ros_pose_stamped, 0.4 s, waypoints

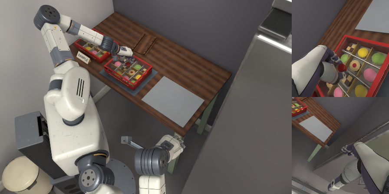R 319 -230 401, 0 0 -100, 82 57 0, 96, tips 15 -12 123, 21 106 124, 4 106 125, -13 107 122, -28 104 102. L 379 488 88, 1 0 -100, -100 -4 -1, 10, tips 15 -30 124, 15 -65 125, 7 -45 63, -10 -42 56, -22 -41 51. Base. Camera 166 -507 1238, 17 52 -83, 94 -33 -1
right_pose: {position: {x: 0.3192, y: -0.2300, z: 0.4008}, orientation: {x: 0.462, y: 0.887, z: 0.001, w: 0.000}}
right_gripper: {position: 0.0960}
right_thumb: {thumb_x: 0.0150, thumb_y: -0.0120, thumb_z: 0.1231}
right_index: {index_x: 0.0211, index_y: 0.1057, index_z: 0.1242}
right_middle: {middle_x: 0.0040, middle_y: 0.1063, middle_z: 0.1253}
right_ring: {ring_x: -0.0125, ring_y: 0.1067, ring_z: 0.1216}
right_little: {little_x: -0.0281, little_y: 0.1044, little_z: 0.1022}
left_pose: {position: {x: 0.3792, y: 0.4884, z: 0.0884}, orientation: {x: -0.722, y: 0.692, z: -0.002, w: 0.004}}
left_gripper: {position: 0.0096}
left_thumb: {thumb_x: 0.0154, thumb_y: -0.0301, thumb_z: 0.1238}
left_index: {index_x: 0.0151, index_y: -0.0646, index_z: 0.1246}
left_middle: {middle_x: 0.0067, middle_y: -0.0449, middle_z: 0.0627}
left_ring: {ring_x: -0.0104, ring_y: -0.0421, ring_z: 0.0563}
left_little: {little_x: -0.0218, little_y: -0.0414, little_z: 0.0511}
base: {forward: 0.0000, left: 0.0000, turn_left: 0.000}

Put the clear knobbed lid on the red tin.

right_pose: {position: {x: 0.3204, y: -0.2301, z: 0.4003}, orientation: {x: 0.462, y: 0.887, z: 0.001, w: 0.000}}
left_pose: {position: {x: 0.3770, y: 0.4894, z: 0.0874}, orientation: {x: -0.722, y: 0.692, z: 0.000, w: 0.003}}
left_gripper: {position: 0.0000}
left_thumb: {thumb_x: 0.0162, thumb_y: -0.0454, thumb_z: 0.1194}
left_index: {index_x: 0.0175, index_y: -0.0498, index_z: 0.1200}
left_middle: {middle_x: 0.0067, middle_y: -0.0450, middle_z: 0.0626}
left_ring: {ring_x: -0.0106, ring_y: -0.0423, ring_z: 0.0560}
left_little: {little_x: -0.0212, little_y: -0.0406, little_z: 0.0517}
base: {forward: -0.0002, left: 0.0002, turn_left: 0.000}
